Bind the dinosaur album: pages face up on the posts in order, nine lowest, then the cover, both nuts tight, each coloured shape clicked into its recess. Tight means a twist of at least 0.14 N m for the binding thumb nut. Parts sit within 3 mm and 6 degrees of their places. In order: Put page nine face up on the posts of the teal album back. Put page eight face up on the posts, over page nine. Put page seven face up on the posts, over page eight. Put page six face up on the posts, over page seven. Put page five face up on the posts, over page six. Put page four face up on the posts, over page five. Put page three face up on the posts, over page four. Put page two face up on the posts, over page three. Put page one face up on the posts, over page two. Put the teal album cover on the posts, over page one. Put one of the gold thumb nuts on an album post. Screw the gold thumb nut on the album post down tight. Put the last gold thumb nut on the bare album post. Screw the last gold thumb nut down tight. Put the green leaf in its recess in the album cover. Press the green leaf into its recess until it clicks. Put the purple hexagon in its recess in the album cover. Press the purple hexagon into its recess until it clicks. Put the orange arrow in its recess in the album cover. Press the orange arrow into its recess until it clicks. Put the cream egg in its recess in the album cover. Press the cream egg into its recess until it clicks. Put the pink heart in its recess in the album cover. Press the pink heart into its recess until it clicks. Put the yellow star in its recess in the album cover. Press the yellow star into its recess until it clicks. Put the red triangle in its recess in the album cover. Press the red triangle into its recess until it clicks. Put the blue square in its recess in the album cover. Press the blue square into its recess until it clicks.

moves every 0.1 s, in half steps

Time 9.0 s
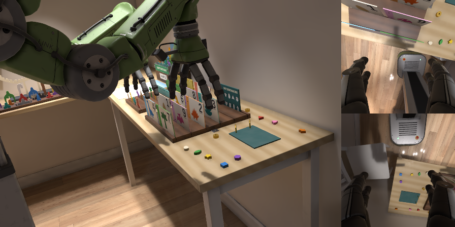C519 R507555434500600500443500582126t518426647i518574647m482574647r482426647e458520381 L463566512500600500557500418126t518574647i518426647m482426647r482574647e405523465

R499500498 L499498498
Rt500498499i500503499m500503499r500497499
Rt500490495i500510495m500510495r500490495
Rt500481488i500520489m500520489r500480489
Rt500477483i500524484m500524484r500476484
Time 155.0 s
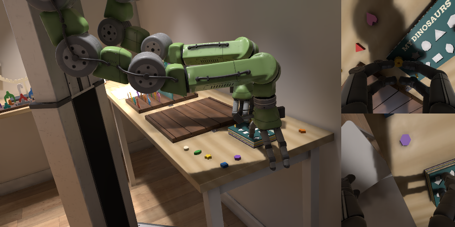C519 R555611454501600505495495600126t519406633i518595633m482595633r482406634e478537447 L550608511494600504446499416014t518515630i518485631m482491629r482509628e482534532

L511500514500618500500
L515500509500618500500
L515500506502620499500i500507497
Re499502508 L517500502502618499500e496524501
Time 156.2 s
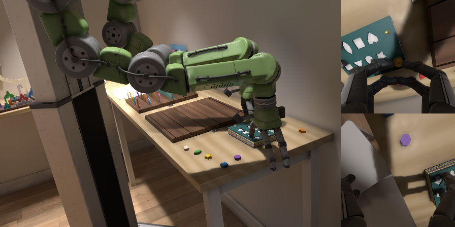C519 R555611454501600505494495600126t519406633i518595633m482595633r482406634e478537447 L559607509508600500496500600013t518514631i518485631m482494628r482507628e481544532

Ri500490506m500490506 L493502482500618500500t500492496i500515492m500506497r500494497
L489502483500618500500
L486502486500618500500m500505497r500495497
L484502490500620500500i500514492r500496497
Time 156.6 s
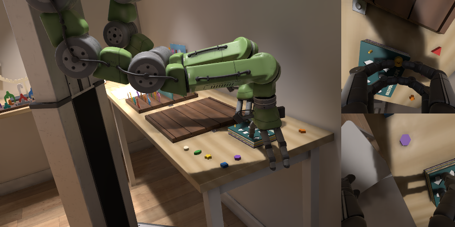C519 R555611454501600505494495600126t519406633i518594633m482594633r482406634e478537447 L557607505504600493581500558013t518514631i518486632m482494628r482506628e481546532

L482502494500620500500t500493496i500513493m500504498r500496498
L480502498500618500500m500503498r500497498
L480502501500618500500i500512493
L481502505500618500500
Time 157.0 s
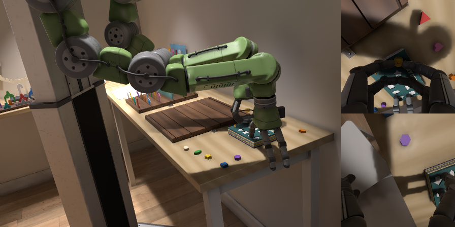C519 R555611454501600505495495600126t519406633i518594633m482594633r482406634e478537447 L553607504498600493597500474013t518515631i518486631m482494628r482506628e481547532

L483502508498610501500i500512494
L489502506498570501500
Ri500491506 L497502502500526500500
L500502500500504500500
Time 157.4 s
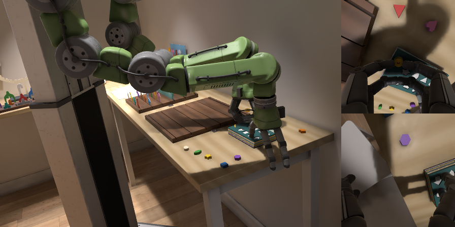C519 R555611454501600505495495600126t519406633i518594633m482594633r482406634e478537447 L551607505495600494577500437013t518515631i518486631m482494628r482506628e481548532

L500502500
Lt500495498i500509496r500498499
L500502500500496500500t500498499i500503498m500501499r500499499
Lt500501500i500499500m500499500r500501500
L500502500498494501500t500502500r500501500
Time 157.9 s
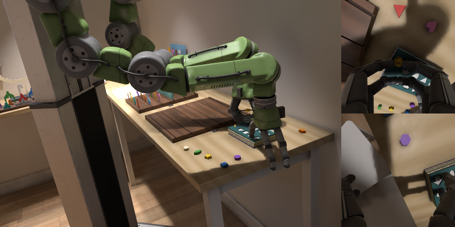C519 R555611454501600505495495600126t519406633i518594633m482594633r482406634e478537447 L551607505495600494578500437013t518515631i518486631m482494628r482507628e481548532

L502502499498488501500t500503500i500498500m500498500r500502500
L505500496500460500500t500503500i500497500m500497500r500503500
L509496495500428500500t500505500i500494500m500493501r500507501
L513496494500402500500t500502500i500496500m500491502r500508502
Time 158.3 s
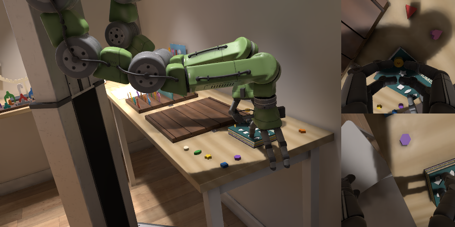C519 R555611454501600505495495600126t519406633i518594633m482594633r482406634e478537447 L552608504497600492593500462020t518518631i518483631m482490628r482510628e481548532

L516496498500388500500i500498500r500508502
Re499502508 L516498500500382500500t501499500e500498500
L517500505500382500500i500501499m500497501r500503501
L516498508500382500500
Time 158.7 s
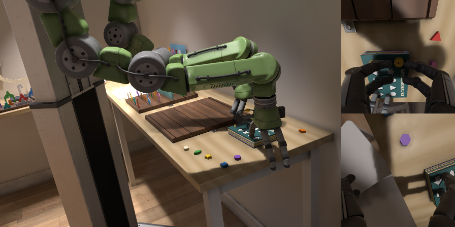C519 R555611454501600505495495600126t519406633i518594633m482594633r482406634e478537447 L556607504504600493589500545023t518519631i518480631m482483630r482517630e481547532

L513498510500382500500
L508500514500382500500
L507500518500382500500
L504500517498380501500
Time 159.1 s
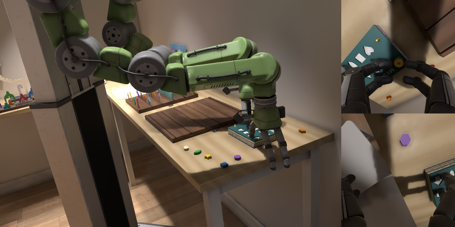C519 R555611454501600505495495600126t519406633i518594633m482594633r482406634e478537447 L558607507508600497533500594022t519519631i518481630m482482630r482518630e480544532

L499500518500380500500
L494500518500382500500
L491500515500382500500
L489500512500382500500
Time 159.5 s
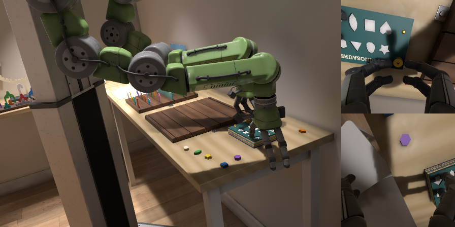C519 R555611454501600505495495600126t519406633i518594633m482594633r482406634e479537447 L558607511507600504439500579022t519519631i518481630m482482630r482518630e481541532

L485500510500380500500
L483500508500382500500e504488499
L483500504498382501500e504490499
Re497510510 L482500499498382501500e504486499
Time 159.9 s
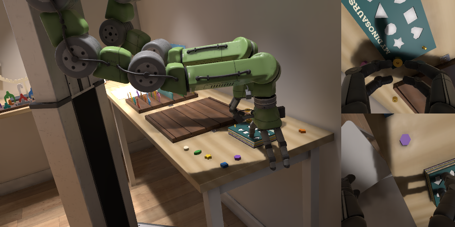C519 R555611454501600505495495600126t519406633i518594633m482594633r482406634e479536447 L555607513501600508401500515022t519519631i518481630m482482630r482518630e481538532

L482500497501380502500e504486499
Re499508508 L484500492501380502500e504484499
L487500490500382500500
L489502486500382500500
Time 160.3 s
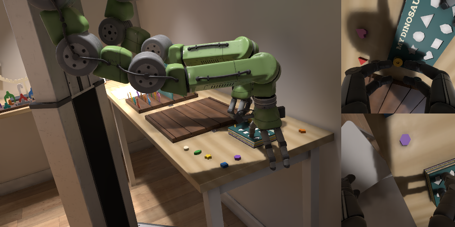C519 R555611454501600505495495600126t519406633i518594633m482594633r482406634e478537447 L551607512494600505434500425022t519519631i518481630m482482630r482518630e482535532

L492502483500382500500
Rm500490507 L496502483500382500500
L498502484500388500500
L500502490500430500500
